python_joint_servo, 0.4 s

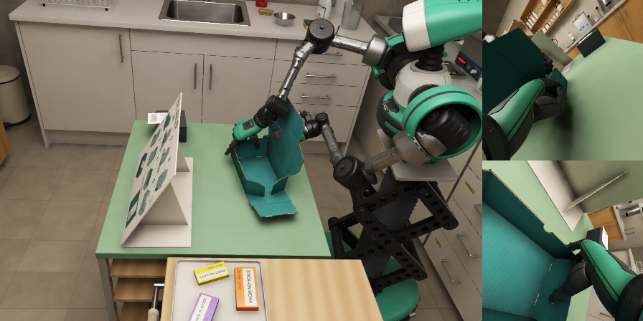R joints 106 17 -123 91 58 -60 70, 555 -47 850, -1 -30 -95, 97 23 -8, 67, tips 10 -8 124, 23 107 124, 6 40 64, -10 38 58, -21 37 54. L joints 42 -7 -84 80 -32 -105 94, 446 -107 808, 47 21 -86, -80 -31 -51, 0, tips 33 -78 94, 28 -109 121, 5 -40 63, -10 -37 59, -22 -37 54. Torso joints 256. Base. Camera 572 1133 1683, -1 -80 -60, -99 -5 9
right.servo_j([1.849, 0.299, -2.141, 1.588, 1.021, -1.049, 1.230])
right.gripper.move(0.067)
right.move_thumb(0.010, -0.008, 0.124)
right.move_index(0.023, 0.107, 0.124)
right.move_middle(0.006, 0.040, 0.064)
right.move_ring(-0.010, 0.038, 0.058)
right.move_little(-0.021, 0.037, 0.054)
left.servo_j([0.731, -0.114, -1.469, 1.398, -0.565, -1.828, 1.645])
left.gripper.move(0.000)
left.move_thumb(0.033, -0.078, 0.094)
left.move_index(0.028, -0.109, 0.121)
left.move_middle(0.005, -0.040, 0.063)
left.move_ring(-0.010, -0.037, 0.059)
left.move_little(-0.022, -0.037, 0.054)
torso.move(0.256)
base.move(0.000, 0.000, 0.000)

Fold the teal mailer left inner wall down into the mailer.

right.servo_j([1.873, 0.310, -2.163, 1.606, 1.039, -1.009, 1.182])
right.gripper.move(0.065)
right.move_thumb(0.009, -0.007, 0.124)
right.move_index(0.023, 0.110, 0.122)
right.move_ring(-0.010, 0.037, 0.058)
right.move_little(-0.020, 0.037, 0.055)
left.servo_j([0.733, -0.110, -1.467, 1.411, -0.566, -1.834, 1.641])
left.move_index(0.029, -0.111, 0.120)
left.move_ring(-0.010, -0.038, 0.060)
torso.move(0.254)
